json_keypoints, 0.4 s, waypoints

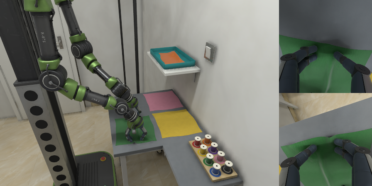R 391 -248 17, 0 0 -100, -98 20 0, 42, tips 0 -30 146, 12 29 147, -12 29 147. L 402 -48 17, 0 0 -100, 100 -1 0, 39, tips 0 29 145, 12 -28 146, -12 -27 146. Base. Camera 263 -1042 777, 17 85 -50, 98 -21 -3
{"right": {"points": [390.6, -247.9, 137.1, 421.0, -254.1, 17.1, 360.2, -242.0, 17.1], "thumb": [0.0, -30.1, 145.8], "index": [11.5, 28.7, 146.5], "middle": [-11.5, 29.2, 146.6]}, "left": {"points": [402.6, -48.2, 136.6, 431.8, -48.0, 16.5, 372.8, -47.6, 16.6], "thumb": [0.0, 28.5, 145.2], "index": [11.5, -27.9, 146.0], "middle": [-11.5, -27.2, 146.0]}, "base": [0.0, 0.0, 0.000]}

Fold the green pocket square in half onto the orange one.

{"right": {"points": [388.1, -247.6, 135.3, 409.9, -251.9, 15.3, 366.6, -243.2, 15.2], "thumb": [0.0, -19.8, 143.6], "index": [11.5, 21.6, 145.5], "middle": [-11.5, 22.1, 145.5]}, "left": {"points": [401.6, -48.2, 135.1, 426.0, -48.1, 15.1, 377.2, -47.7, 15.1], "thumb": [0.0, 21.1, 143.2], "index": [11.5, -22.7, 145.2], "middle": [-11.5, -21.5, 145.0]}, "base": [-0.1, -0.1, 0.000]}
